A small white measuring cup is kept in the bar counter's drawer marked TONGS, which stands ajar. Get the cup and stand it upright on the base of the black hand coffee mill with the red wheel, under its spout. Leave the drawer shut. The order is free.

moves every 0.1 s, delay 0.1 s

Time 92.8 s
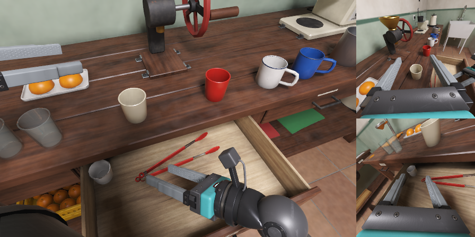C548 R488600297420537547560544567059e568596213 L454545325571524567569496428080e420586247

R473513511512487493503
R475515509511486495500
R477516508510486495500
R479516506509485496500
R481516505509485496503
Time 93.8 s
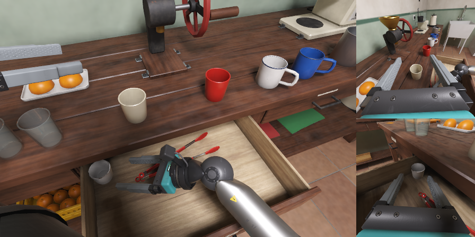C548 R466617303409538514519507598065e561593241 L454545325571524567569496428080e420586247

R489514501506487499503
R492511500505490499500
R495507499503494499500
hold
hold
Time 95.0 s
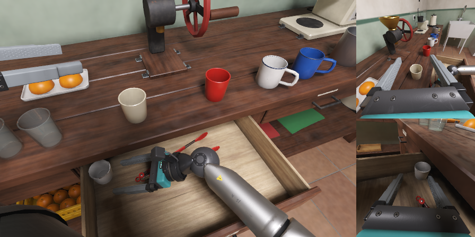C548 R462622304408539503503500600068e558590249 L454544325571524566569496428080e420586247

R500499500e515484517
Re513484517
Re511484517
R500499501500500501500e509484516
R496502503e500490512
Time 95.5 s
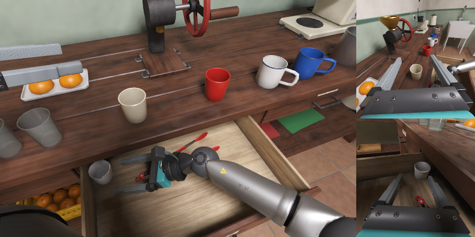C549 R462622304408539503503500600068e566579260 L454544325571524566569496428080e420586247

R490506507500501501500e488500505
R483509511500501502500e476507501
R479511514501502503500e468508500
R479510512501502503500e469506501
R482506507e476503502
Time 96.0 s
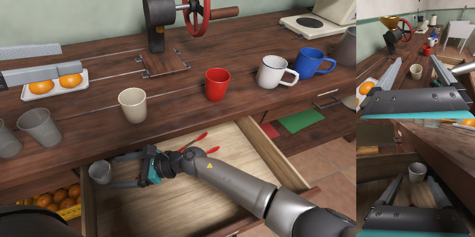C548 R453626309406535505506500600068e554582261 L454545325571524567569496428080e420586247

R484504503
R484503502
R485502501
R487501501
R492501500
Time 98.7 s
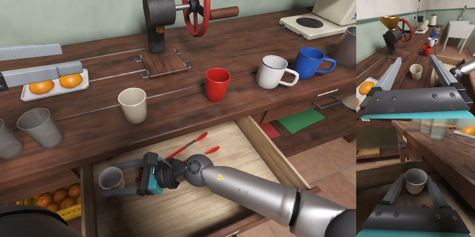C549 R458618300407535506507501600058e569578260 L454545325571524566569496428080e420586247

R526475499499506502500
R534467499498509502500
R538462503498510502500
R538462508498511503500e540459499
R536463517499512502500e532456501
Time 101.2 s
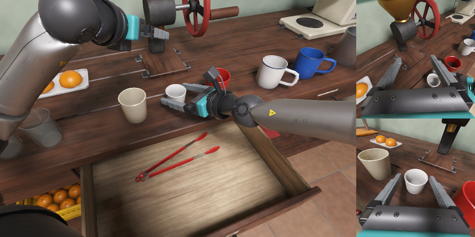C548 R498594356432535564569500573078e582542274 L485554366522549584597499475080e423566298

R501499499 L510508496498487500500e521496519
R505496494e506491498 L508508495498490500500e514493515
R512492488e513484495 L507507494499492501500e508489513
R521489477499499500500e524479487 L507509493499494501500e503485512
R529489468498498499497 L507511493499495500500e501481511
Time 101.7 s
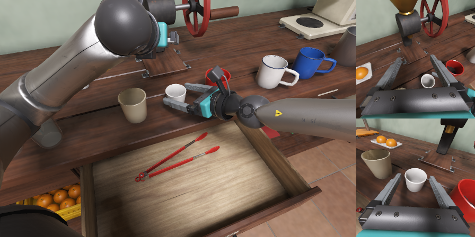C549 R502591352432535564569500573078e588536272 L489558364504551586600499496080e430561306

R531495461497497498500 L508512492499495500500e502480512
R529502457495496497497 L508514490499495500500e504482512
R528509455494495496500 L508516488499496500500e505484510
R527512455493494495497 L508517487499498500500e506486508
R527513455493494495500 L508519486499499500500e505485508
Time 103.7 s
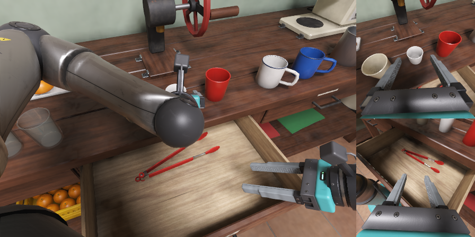C549 R540601294431561537552507585049e617534222 L501583345496552585600500505080e442540319

hold
R500500500500500500487
R503500494500500499500 L500504503500499500500
R508500486500499498463 L499509508500498500500e504499500
R515501476500498497500 L499516514500496500500e504497502
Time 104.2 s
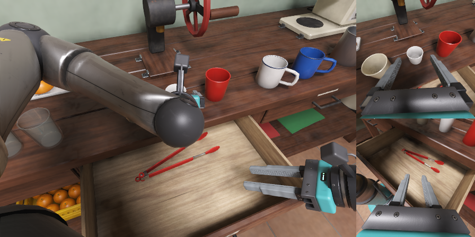C549 R541601292431562537552507585028e617534219 L500584346495552585600500506080e443540319

R520502467501497496500 L498521520500495500500e506498502
R523504462501497495500 L498520520500496500500e505500501
R523507461501498495500 L498514517500498500500e501498501
R519521469500500496500 L498510514500499500500e500499500
R513539479500503497500 L499507512500499500476e500497501
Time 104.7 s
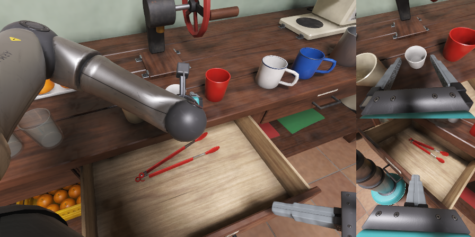C548 R552604275435567536549501587000e616532198 L499593356489551585599500513080e444540320

R507546492500504499500 L499505509
R502543502500505500500
R497528514
R492512523500502499500
R488502534 L500500500500500500497
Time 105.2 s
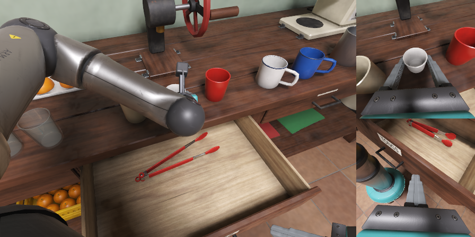C548 R554623275438568540555500584000e616539208 L499595358488551585599500513057e445539320

R485499543
R482499549e496500555
R482499549e491499556
R483499548 L500494500
R483499548500501501500 L500486501e500483503
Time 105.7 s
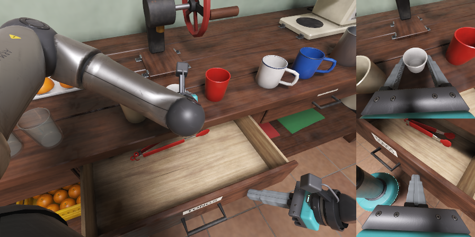C548 R545624298439569540555500584000e613539235 L499594358488551585599500513057e444539320

R482499549 L497478511500496500500e504474504
R483498548501501500500 L493474523500490500500e508473504
R483498548501501500500 L491480532500485501500e512481504
R483499548 L490490537500484501500
R483499546501501500500 L490497540500485500500
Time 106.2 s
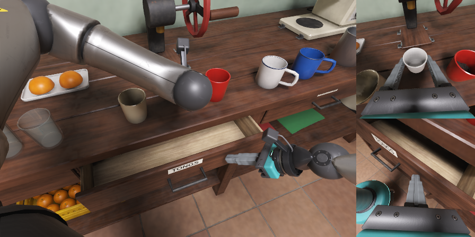C548 R536623323439568540556501583000e602544255 L496584369475551582596500529057e449529323

R485499542 L491500540500487500500
R488499532 L493501541500491500500
R492499522 L496502542500495500500
R495500513500501500500 L497502537
R497501509 L499503527501501500500
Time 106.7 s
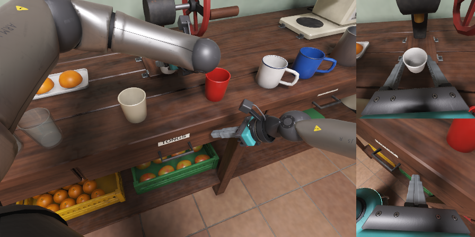C549 R529623341440568541556500583000e592548265 L492584390461552576589500546057e456530323

R498501506 L500502515501502500500
L500501507
hold
hold
hold
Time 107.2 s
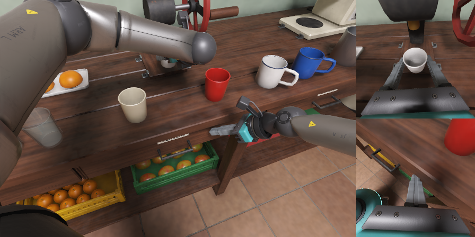C548 R529623342440569541556500583000e591548266 L491584396462551577589500545057e457531324

hold
hold
L500502502
hold
L500502501
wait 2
R500498500 L497502507
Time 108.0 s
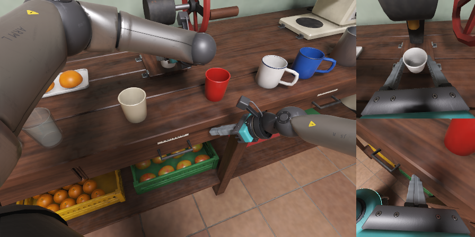C548 R529623342440569541556500583000e591548266 L491584397462551577589500545057e457531324

R503495494 L494504514
R507490482 L491505519500499500500
R511486472 L491504522500498500500
R512484469 L490506523500498500500
R511484470 L490507521
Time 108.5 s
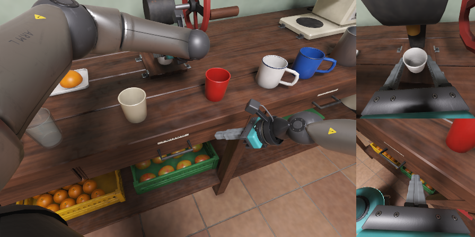C548 R532618334440568542557500582000e598542261 L487587405460552576588500547057e459533323

R508488476 L494508514500499500500
R505492484 L498508508
R502496492 L500508503
L499506501500500500521
hold
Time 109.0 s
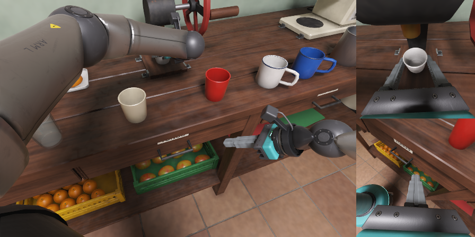C548 R535613324440568542557500582000e605534254 L485591411459552575588500548060e463537323

hold
L500500500
L501500498
L504499492
L508496483
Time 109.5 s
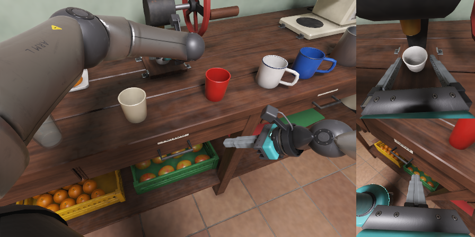C549 R535613324440568542557500582000e605534254 L486591409459552575588500548078e462537323

L516492471500498500500e498490500
L523490461499496499500e506488501
L527488457498491498500e518493501
L527488459496487498500e526495499
L522490468496488498500e528498499
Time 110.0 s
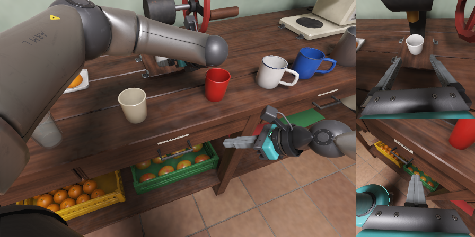C549 R535613324440568542557500582000e605534254 L498586390452555568582500558078e468533323

L515493479498491499500
L507498489499495499500
hold
hold
L500500500
hold
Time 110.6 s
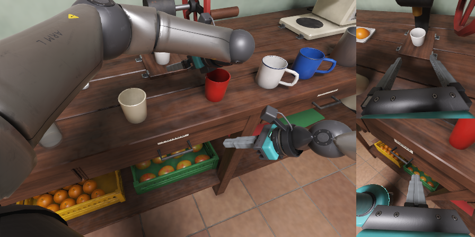C548 R535613324440568542557500582000e605535254 L502585384448557563577500564078e473533323

hold
L500499500
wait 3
R500500500500500500540
R500500500500500500540
R500500500500500500540
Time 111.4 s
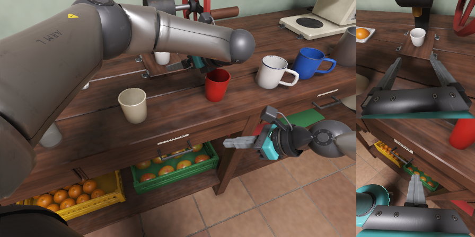C548 R535613324440568542557500582004e605535254 L502584384448557563577500564078e473532323

R500500500500500500540
R500500500500500500540
R500500500500500500540
R500500500500500500540
R500500500500500500534
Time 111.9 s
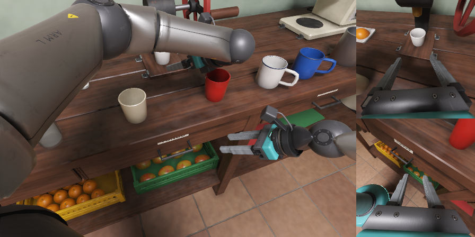C548 R535613324440568542557500582049e605535254 L502584384448557563577500564078e473532323

hold
hold
hold
hold
hold
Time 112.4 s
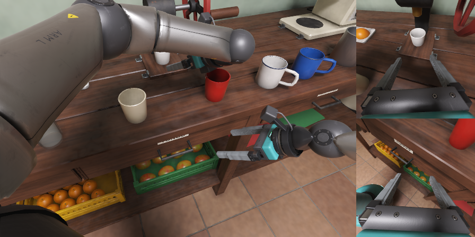C548 R535613324440568542557500582078e605535254 L502584384448557563577500564078e473532323

hold
hold
hold
hold
hold
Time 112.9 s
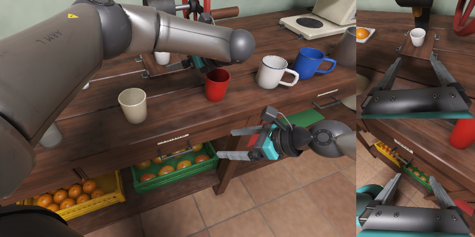C548 R535613324440568542557500582078e605535254 L502584384448557563577500564078e473532323

hold
hold
hold
hold
hold
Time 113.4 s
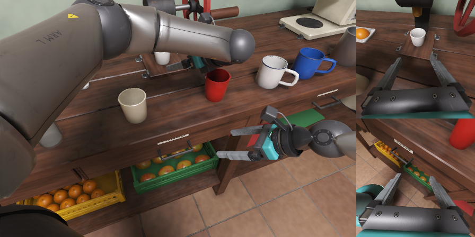C548 R535613324440568542557500582078e605535254 L502584384448557563577500564078e473532323

done
